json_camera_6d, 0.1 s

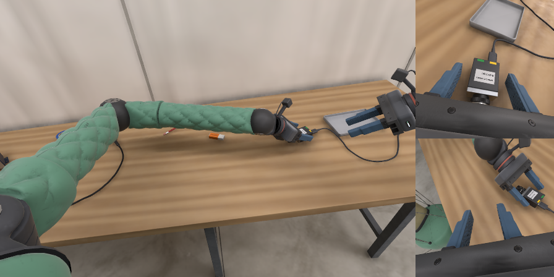R 392 -32 623, -70 35 62, 29 -66 70, 40. L 349 -25 856, 85 13 52, 35 59 -73, 72. Camera 607, -11 -75 -65
{"right": {"position": [0.392, -0.032, 0.623], "rotation": [-0.651, -0.669, -0.359, 0.290, -0.656, 0.696], "gripper": 0.040}, "left": {"position": [0.349, -0.025, 0.856], "rotation": [0.401, -0.799, -0.449, 0.352, 0.586, -0.730], "gripper": 0.072}}

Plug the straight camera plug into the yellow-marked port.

{"right": {"position": [0.392, -0.032, 0.623], "rotation": [-0.651, -0.669, -0.359, 0.291, -0.656, 0.696], "gripper": 0.040}, "left": {"position": [0.332, -0.049, 0.829], "rotation": [0.402, -0.798, -0.449, 0.352, 0.587, -0.729], "gripper": 0.072}}
